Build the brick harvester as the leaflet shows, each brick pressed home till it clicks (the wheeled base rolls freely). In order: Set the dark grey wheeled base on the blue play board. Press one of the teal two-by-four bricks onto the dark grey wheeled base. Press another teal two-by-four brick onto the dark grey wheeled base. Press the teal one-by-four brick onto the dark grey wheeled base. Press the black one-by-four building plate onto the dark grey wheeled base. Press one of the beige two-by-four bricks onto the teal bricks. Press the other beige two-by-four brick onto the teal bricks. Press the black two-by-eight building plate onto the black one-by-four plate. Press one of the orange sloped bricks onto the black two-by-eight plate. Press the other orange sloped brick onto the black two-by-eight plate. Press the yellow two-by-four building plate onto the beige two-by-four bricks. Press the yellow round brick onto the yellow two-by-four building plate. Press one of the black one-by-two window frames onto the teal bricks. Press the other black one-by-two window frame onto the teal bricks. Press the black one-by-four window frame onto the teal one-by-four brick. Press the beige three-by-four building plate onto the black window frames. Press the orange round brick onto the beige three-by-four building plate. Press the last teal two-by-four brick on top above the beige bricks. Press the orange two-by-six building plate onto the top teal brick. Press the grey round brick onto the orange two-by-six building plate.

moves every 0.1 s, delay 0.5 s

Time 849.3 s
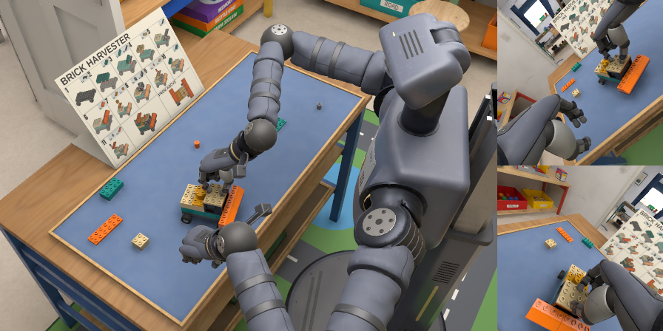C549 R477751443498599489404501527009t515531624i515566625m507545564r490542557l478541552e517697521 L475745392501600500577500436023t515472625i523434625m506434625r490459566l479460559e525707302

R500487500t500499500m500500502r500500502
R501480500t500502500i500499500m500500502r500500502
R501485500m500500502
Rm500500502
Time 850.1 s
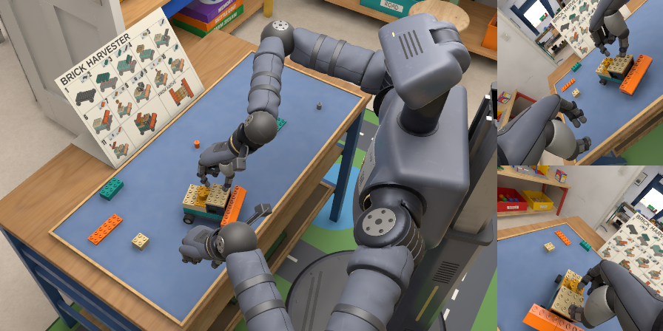C549 R477744443498599489404501527017t515524624i515569625m506544573r490540565l479539560e517695521 L475745392501600500577499436023t515472625i523434625m506434625r490459566l479460559e525707302

Rt500496500i501506501m499500504
Rt500485502i500518502m499504521
Rt500472501i505529501m498525542
Rt501470498i505529498m498548544
Rt500477496i508519497m500558528
Ri505509498m502540509
Rt500494499m502520501
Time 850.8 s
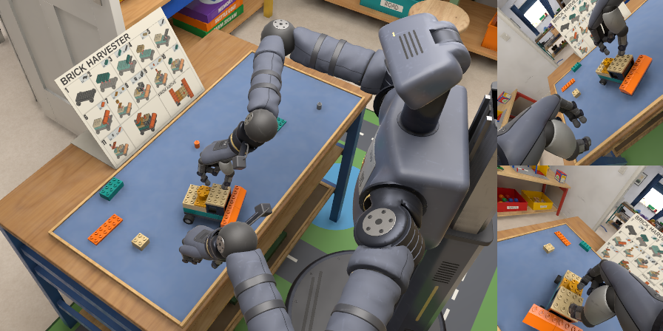C549 R477743443498599489404501527017t515525625i515569625m506543575r490540566l479539560e517694521 L475745392501600500577500436023t515472625i523434625m506434625r490459566l479460559e525707302

hold
hold
R497503510t500509502i500495501m500496500
R494505521501501500500t500514502i500488501m500488500
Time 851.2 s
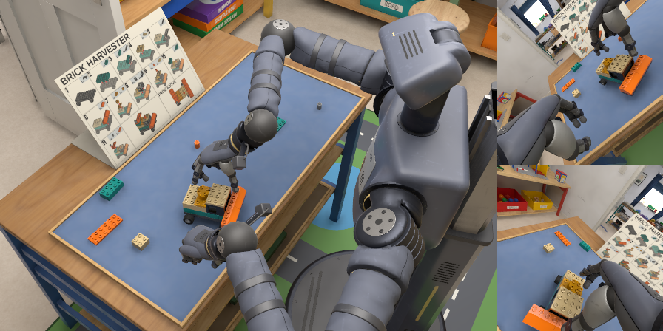C549 R477743443498599489404501527086t515493624i521602625m504587625r490540566l479539560e517694521 L475745392501600500577499436023t515472625i523434625m506434625r490459566l479460559e525707302

R490508534502503500500t500515501e513497522
R487510544502503499500i500494499m500489500
R486512551502504499500i500493499m500489500
R485513555503504499500i500490500m500489500
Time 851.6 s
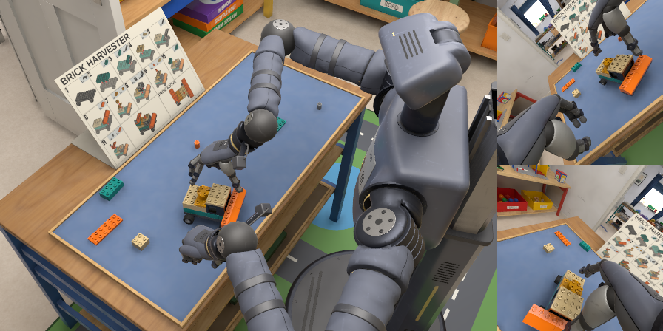C549 R477743443498599489404501527096t515487623i523605625m506606626r490540566l479539560e517694521 L475745392501600500577499436023t515472625i523434625m506434625r490459566l479460559e525707302

R484512556503504500500t500501498i500490500m500488500e525502529
R484512556503504500500t500509500i500489500m500488500e523502524
R484512555503504499500t500511500i500489500m500488500e521502520
R484513554503504499500t500511500i500489500m500494500e519502517
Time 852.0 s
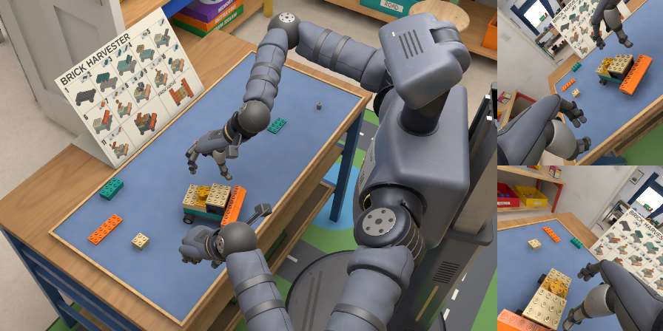C549 R473746457498600492405501530076t515502626i523592626m506594626r490540566l479539560e522694531 L475745391501600500577500436023t515472625i523434625m506434625r490459566l479460559e525707302

R485515550503504500500t500510500i500494500m501494500e517505515
R488516542502503500500t500506500i500498500m501499500e513505510 Le500502500
R494519524501502500500t500503499i500496499m500495499l500500499e506504505
R498518507t500502500i500498500m500498500l501500500e501505501
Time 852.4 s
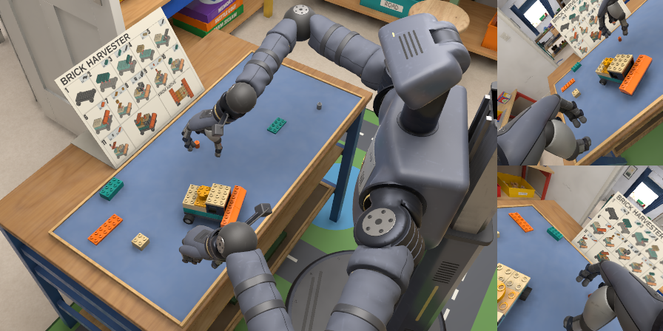C549 R466751482499600496407501536058t515507625i523581626m506579626r490540566l479539560e533697543 L475745392501600500577500436023t515472625i523434625m506434625r490459566l479460559e525707302

R499511500t500502499m500498499 Le499498501
Rt500507499i500497499m500497499r500500499l500500499
Rt500501500i500500499m500500499r500500501l500501500
R501502500t500504500i500498500m500498500r500500499l500500499
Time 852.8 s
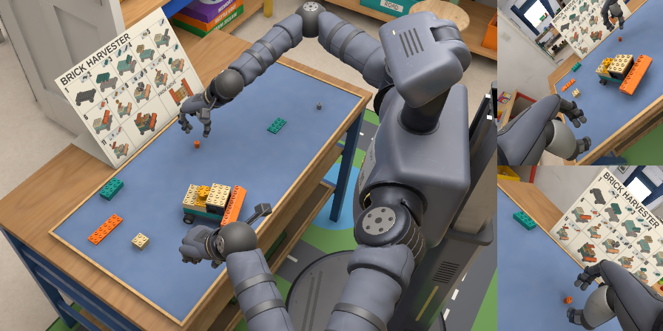C549 R460757504500600500409500541036t515520625i523571626m507571626r490540566l479539560e540699550 L475745392500600500577500436023t515472625i523434625m506434625r490459566l479460559e525707302

R500502500t500500501i500502501m500502501r500500501l500500501
R501508499
R501515499
R501519500
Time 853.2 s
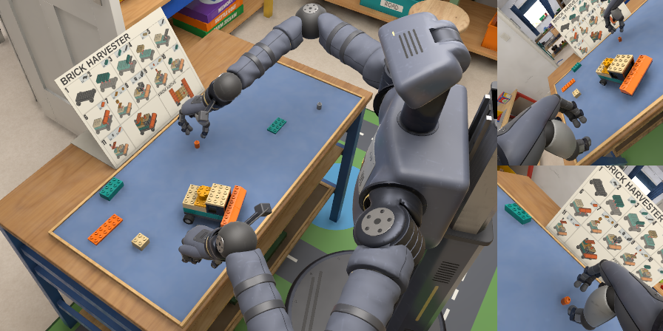C549 R459762506500600500409500542030t515523624i523568625m506568625r490540566l479539560e540700550 L475745392500600500577500436023t515472625i523434625m506434625r490459566l479460559e525707302

R501519500500501500500
R500516500
R500514500
R500508500
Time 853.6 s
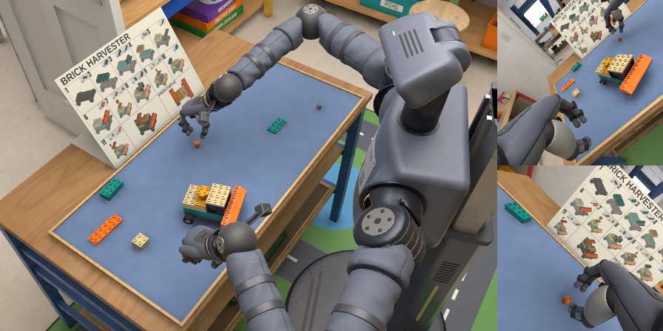C549 R459764505500600500409500542028t515525624i523568626m506569625r490540566l479539560e540701550 L475745392501600500577500436023t515472625i523434625m506434625r490459566l479460559e525707302

hold
hold
Rt500505500i500495500m500496500
Rt500506500i500494500m500495500
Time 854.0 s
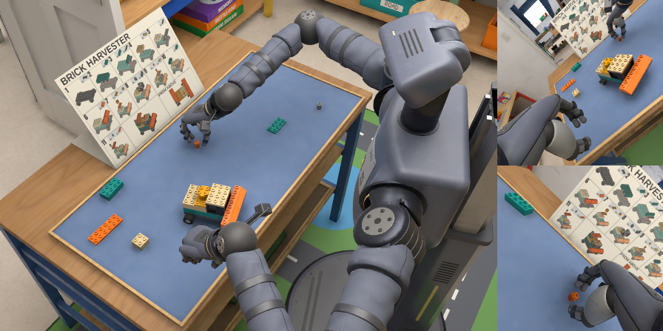C549 R459771505500600500409500543029t515525625i523569626m506569625r490540566l478539560e540705549 L475745392501600500577499436023t515472625i523434625m506434625r490459566l479460559e525707302

Rt500506500i500494500m500495500
Rt500505500i500494500m500495500
Rt499505500i500494500m500495500
Rt499505500i500494500m500495500
Rt500505500i500493500m500495500
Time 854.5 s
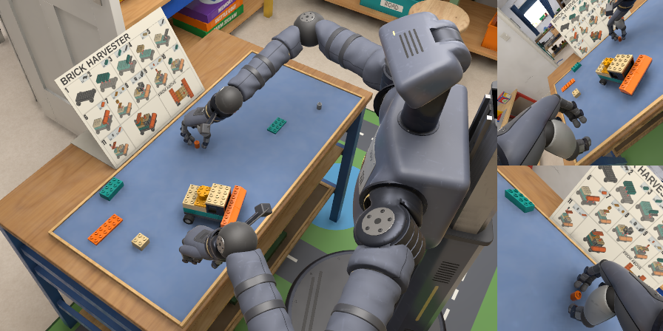C549 R459773505500600500409500542028t515526625i523568626m506569625r490540566l478539560e540706549 L475745392501600500577499436023t515472625i523434625m506434625r490459566l479460559e525707302

Rt500502499i500498499m500499499
Rt501509497i499496498m500496498r500500499l500500499
Rt502516494i499493496m499494496r500500497l501500497
Rt502520492i498491496m499491496
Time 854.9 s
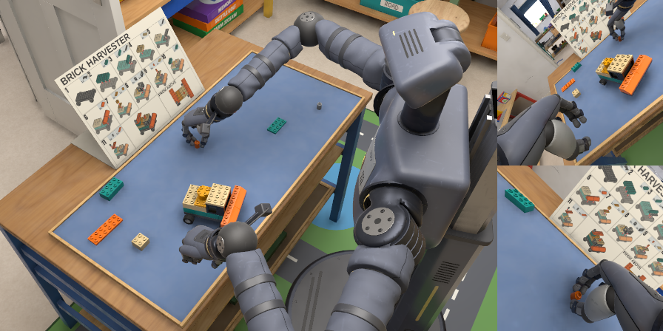C549 R459773505500600500409500542013t515533625i523560626m506562625r490540566l478539560e540706549 L475745392501600500577499436023t515472625i523434625m506434625r490459566l479460559e525707302

Rt502518493r500500497l501501497
Rt502517494r500500497l501500497
Rm500490496
Rr500500497l500500498
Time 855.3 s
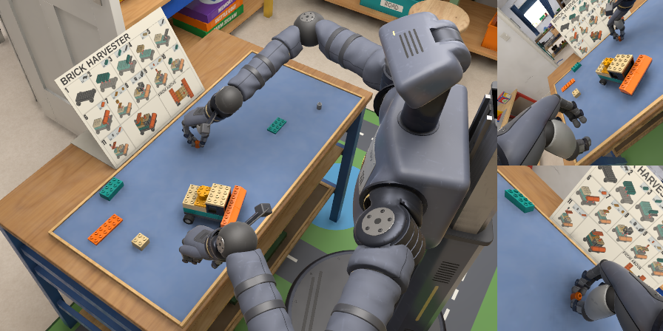C549 R459773505500600500409500542009t515534625i524557626m507560625r490540566l478539560e540706549 L475745392501600500577499436023t515472625i523434625m506434625r490459566l479460559e525707302

R500499500
R500490500r500501497l500500498
R501479499500499500500
R502467492500494500500r500501498l500501498
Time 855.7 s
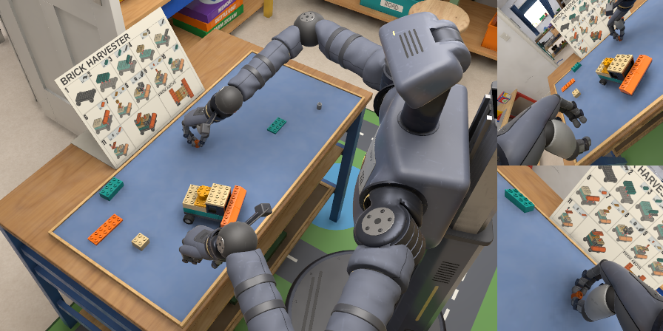C549 R459773505500600500409500542006t515537624i524556625m506560625r490540563l479540557e540706549 L475745392501600500577499436023t515472625i523434625m506434625r490459566l479460559e525707302

R505459483500487500500
R510465466500475500500t501516494r499501498e504480503
R514476451500463500500e501484501 Le500497499
R516484444500457500500r500501499l500501499e496489496
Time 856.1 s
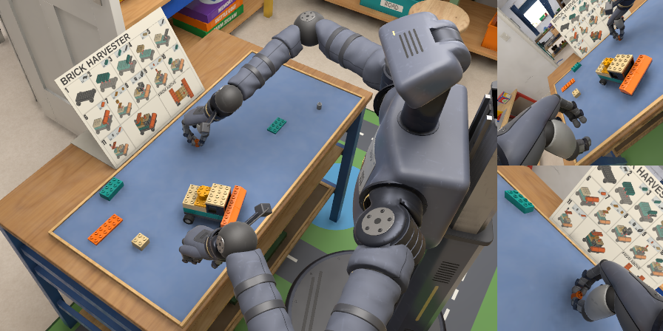C549 R459771505500600500410500543006t515537624i524556625m506559625r490540559l479540554e540705549 L475745392501600500577499436023t515472625i523434625m506434625r490459566l479460559e525707302

R516488442500455500500e492492493
R516488442499455500500
R516488442499455499500
R516488442500455499500
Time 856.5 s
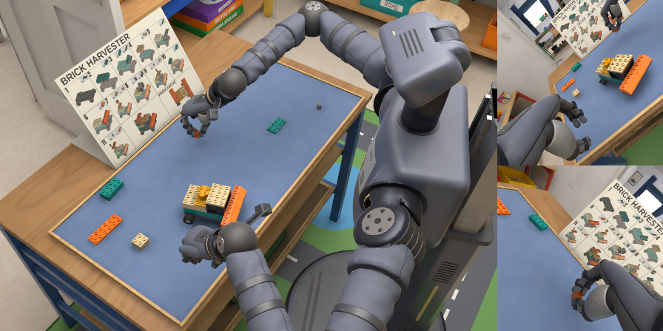C549 R462755497500600500402500522006t515537624i524556625m506559625r490541557l479540552e542698551 L475745392501600500577499436023t515472625i523434625m506434625r490459566l479460559e525707302

R516489442499456500500
R514490446499459500500
R512494454499464500500e475505471
R508505472499478500500 Le500500500
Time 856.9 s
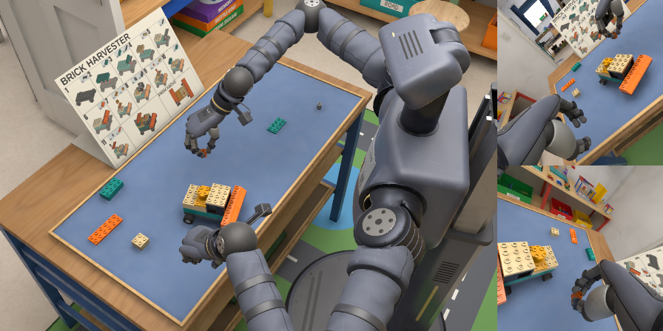C549 R469748472500600500410500457006t515537624i524556625m506560625r490542556l478541551e538694548 L475745392501600500577499436023t515472625i523434625m506434625r490459566l479460559e525707302

R503514490500492500500
R501513499
hold
hold
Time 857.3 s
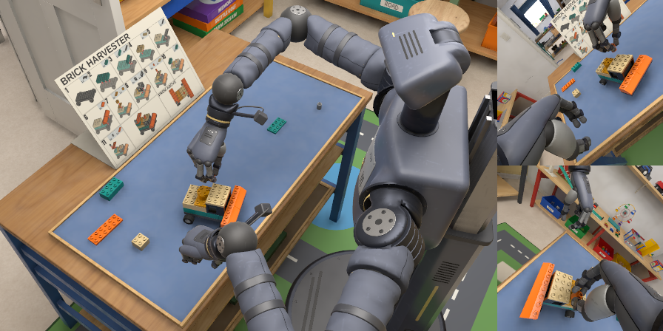C549 R476743447500600500455500411006t515537624i524556625m506560625r490542556l478541551e527695537 L475745392501600500577499436023t515472625i523434625m506434625r490459566l479460559e525707302

hold
R500502500505500499500
R499503500510500497500
R499503497512500497500
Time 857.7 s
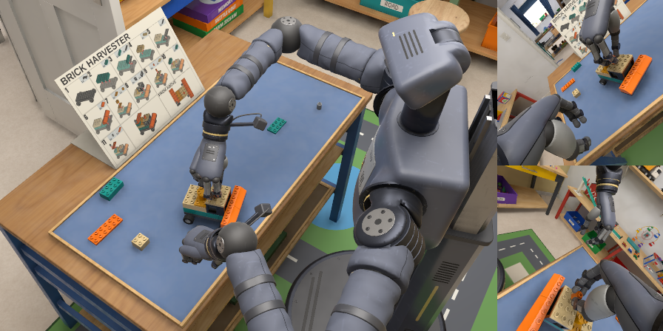C549 R478746440500600500474500403006t515537624i524556625m506560625r490542556l478541551e523698531 L475745392501600500577499436023t515472625i523434625m506434625r490459566l479460559e525707302

R499504495511500497500
R499503497507500498500
hold
R500503501
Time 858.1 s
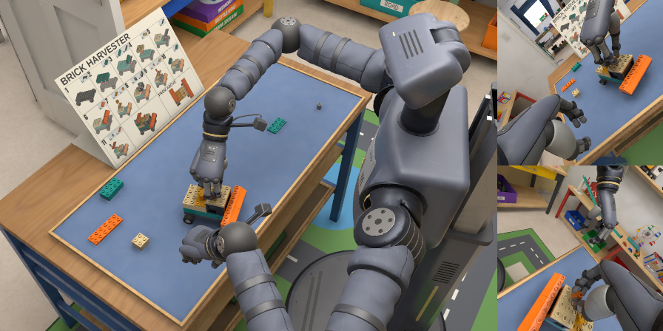C549 R478746440501600503474503403006t515537624i524556625m506560625r490542556l478541551e522698530 L475745392501600500577499436023t515472625i523434625m506434625r490459566l479460559e525707302

R500505500
R500504501
R501502502
R501502503m500490495r499501499
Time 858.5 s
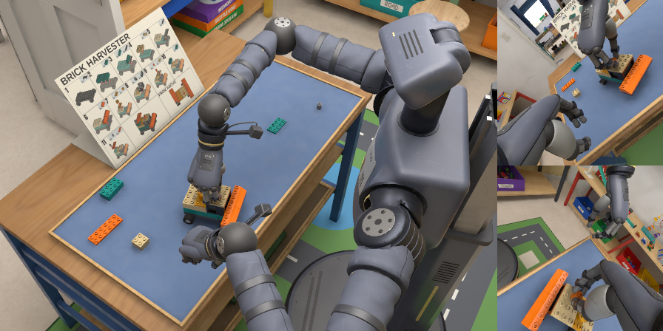C549 R478747439505598518475519405006t515537624i524556625m506560625r490542556l478541551e518693523 L475745391501600500577500436023t515472625i523434625m506434625r490459566l479460559e525707302

R501502503
R501502503499500500500e502495503
R501502503498500501500e503497505
R501502503494500502500
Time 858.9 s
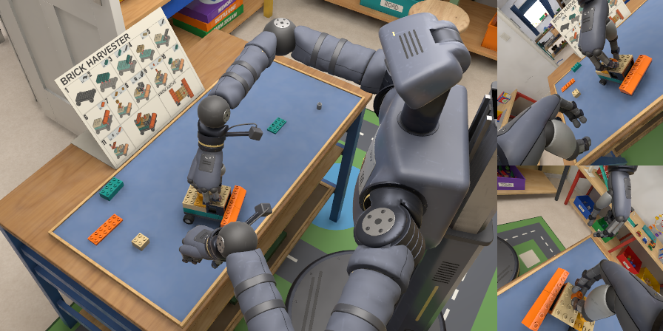C549 R478748439505598518475519405006t515537624i524556625m506559625r490542556l478541551e518694523 L475745392501600500577500436023t515472625i523434625m506434625r490459566l479460559e525707302

R501502503489500503500
R501505503488500503500
R500507502491500502500
R500506501495500501500
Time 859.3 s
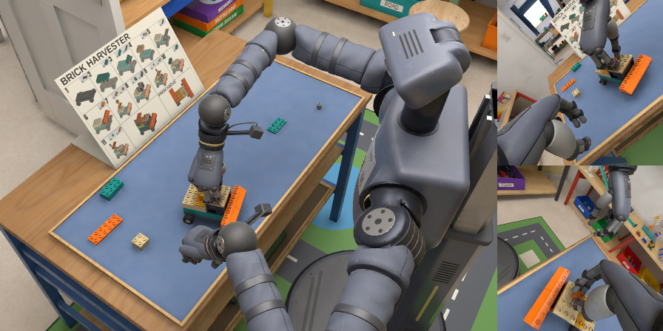C549 R478748440505598517475518405006t515537624i524556625m506560625r490543556l478542551e518693524 L475745391501600500577499436023t515472625i523434625m506434625r490459566l479460559e525707302

hold
hold
hold
R500504499
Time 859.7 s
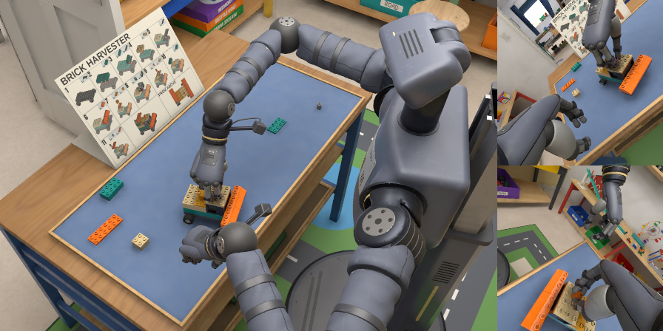C549 R478749441501600504474504404006t515537624i524556625m506559625r490543556l478542551e522698531 L475745392501600500577499436023t515472625i523434625m506434625r490459566l479460559e525707302

hold
hold
hold
R500503500
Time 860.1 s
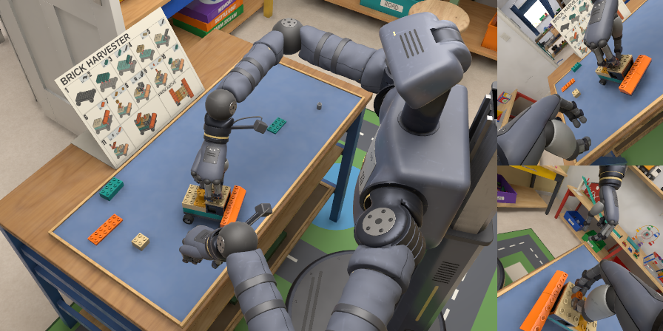C549 R478749441500600500474500403006t515536624i523555625m506559625r490543556l478542551e524700532 L475745392500600500577500436023t515472625i523434625m506434625r490459566l479460559e525707302

R500502500
hold
hold
hold
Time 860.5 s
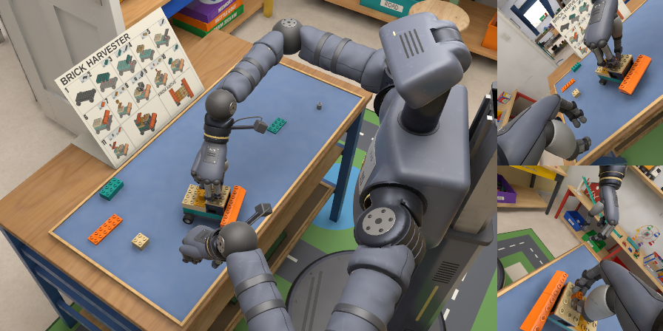C549 R478749441500600500474500403006t515536624i523555625m506559624r490543556l478542551e523700532 L475745392500600500577500436023t515472625i523434625m506434625r490459566l479460559e525707302

Rt500509497i499497499m500495498
R500501499t500499500i500499500m500499500
R500500500t500498500i500501500m500501500
R500500500t500498500i500503500m500503500
R500500500t500497500i500504500m500504500
R500499500t500497500
R500498500i500504500r500499501l500499501
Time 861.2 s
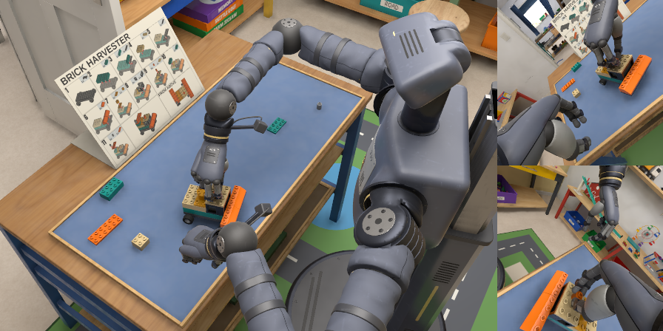C549 R478749441500600500474500403006t515536624i523555625m506559625r490543556l478542551e523700532 L475745392501600500577500436023t515472625i523434625m506434625r490459566l479460559e525707302

R500495500t500498500i500504500r500499502
R500488500r500498506l501498505
R500481502500501500500r500499504l501499504
R503478514500506500500l501498504
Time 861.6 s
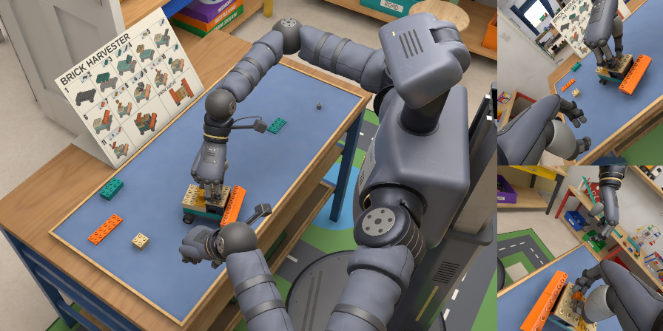C549 R478749441500600500474500403012t515533624i524558625m506562625r490543556l478542551e523700532 L475745392501600500577499436023t515472625i523434625m506434625r490459566l479460559e525707302

R506480530500512500500i500501500r500498503l501500504e522482526
R510486548500519500500r500498503e535484537
R512493561500524500500r500499503e547488543
R513497566500526500500r500500502l500500501
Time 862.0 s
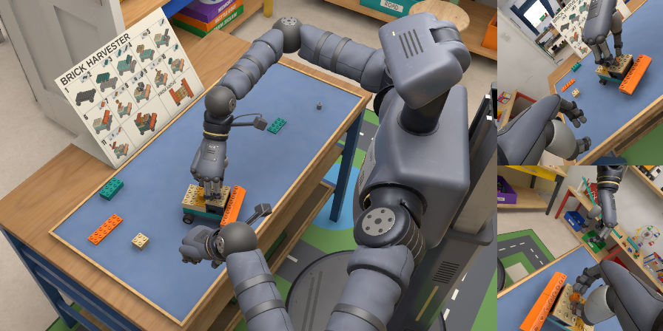C549 R478746441500600500474500403018t515530624i524563625m506564625r490541558l478540553e523699532 L475745392501600500577499436023t515472625i523434625m506434625r490459566l479460559e525707302

R513498565500526500500l500500501
R513498565500526500500r500501502
R513499565500526499500e555500524
R513498565500526499500e555499519
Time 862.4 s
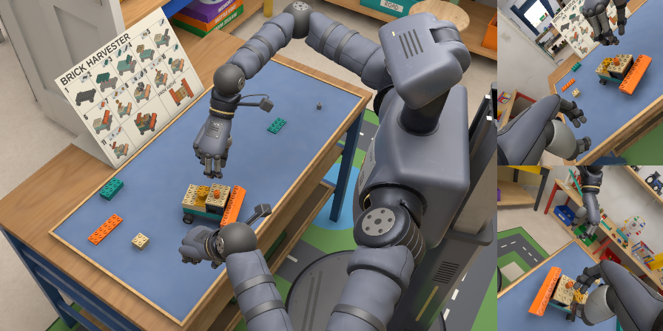C549 R480737453500600500457500410019t515530624i524564625m506564625r490539563l479539558e533693543 L475745391501600500577500436023t515472625i523434625m506434625r490459566l479460559e525707302

R512498565501526500500
R512499561501525500500
R510501554500522500500
R507508536500514499500
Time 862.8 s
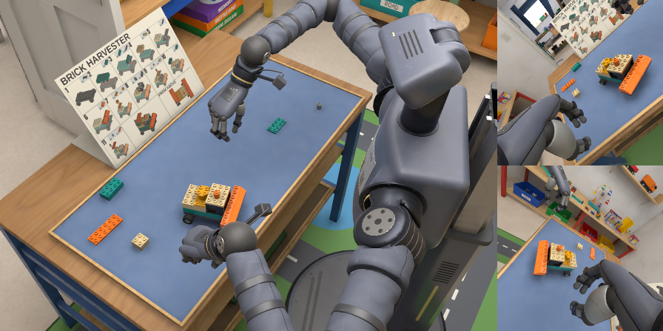C549 R486735483499600499425499434019t515530624i524564625m506564625r490539565l479539559e557692559 L475745392501600500577500436023t515472625i523434625m506434625r490459566l479460559e525707302

R503513517501507499500
R500510506
hold
hold
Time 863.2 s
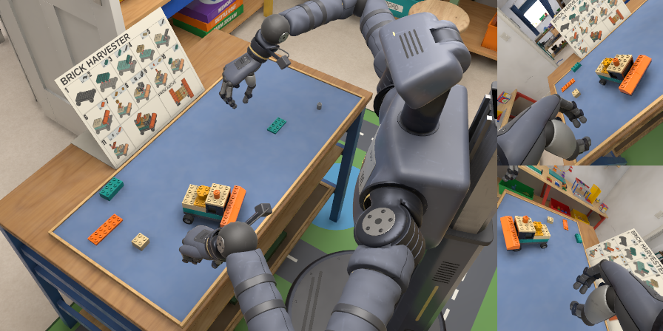C549 R492734511499600499405499468019t515530624i524564625m506564625r490540566l479539560e580694566 L475745392501600500577499436023t515472625i523434625m506434625r490459566l479460559e525707302

hold
B500500496
B499500487
B498500479
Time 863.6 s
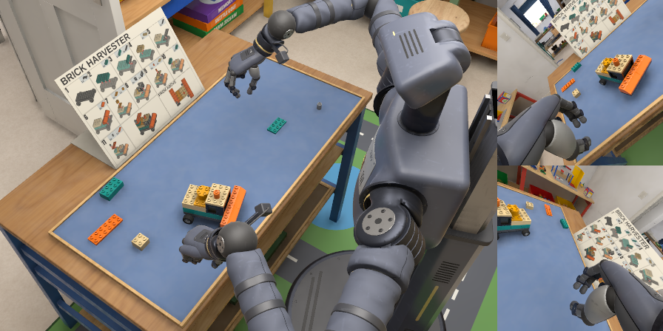C549 R494738522500600500402500482019t515530624i524564625m506564625r490540566l479539560e587696566 L475745392501600500577499436023t515472625i523434625m506434625r490459566l479460559e525707302

B498500482
hold
B500500499
B500500499
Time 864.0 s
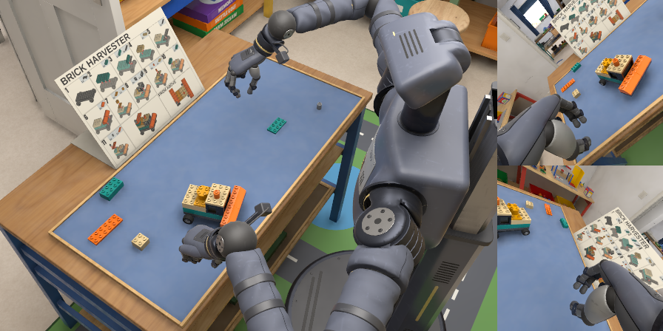C549 R494738522500600500402500483019t515530624i524564625m506564625r490540566l479539560e587696566 L475745392501600500576500435023t515472625i523434625m506434625r490459566l479460559e524707302

B500500496
B499500493
B499500491
B499500490
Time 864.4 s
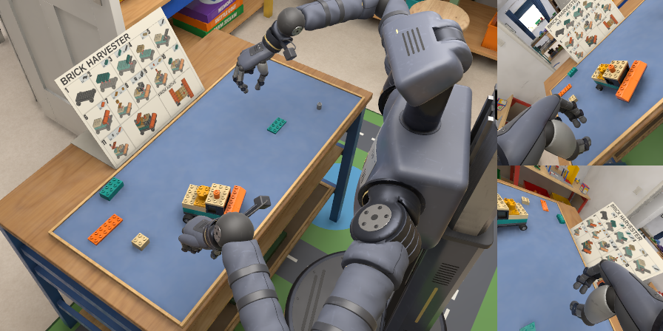C549 R499738527500600500401500487019t515530624i524564625m506564625r490540566l479539560e595696566 L475745397500600500574499432023t515472625i523434625m506434625r490459566l479460559e519707305

B499500489
B499500488
B499500487
B498500486
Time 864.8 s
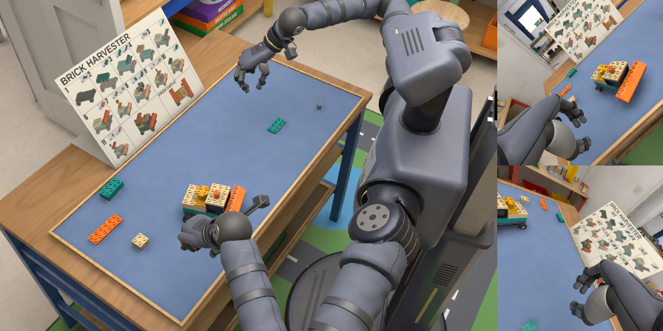C549 R501738528500600500401500488019t515530624i524564625m506564625r490540566l479539560e596696566 L474745399501600500573499431023t515472625i523434625m506434625r490459566l479460559e518707306

B498500484
B498500484
B499500484
B499500483
